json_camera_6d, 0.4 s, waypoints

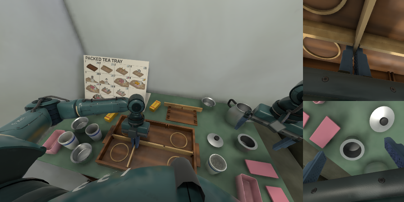R 388 129 408, 0 72 69, -74 -47 49, 110. L -74 200 504, -8 91 40, 97 16 -17, 5. Base. Camera 526, 0 -73 -69
{"right": {"position": [0.388, 0.129, 0.408], "rotation": [-0.673, 0.510, -0.535, -0.740, -0.466, 0.486], "gripper": 0.110}, "left": {"position": [-0.074, 0.200, 0.504], "rotation": [0.214, -0.376, 0.901, 0.974, 0.158, -0.165], "gripper": 0.005}, "base": [0.000, 0.000, 0.000]}

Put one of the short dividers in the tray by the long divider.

{"right": {"position": [0.361, 0.106, 0.444], "rotation": [-0.789, 0.425, -0.444, -0.615, -0.546, 0.569], "gripper": 0.072}, "left": {"position": [-0.074, 0.200, 0.504], "rotation": [0.213, -0.378, 0.901, 0.974, 0.157, -0.165], "gripper": 0.022}, "base": [0.000, 0.000, 0.000]}
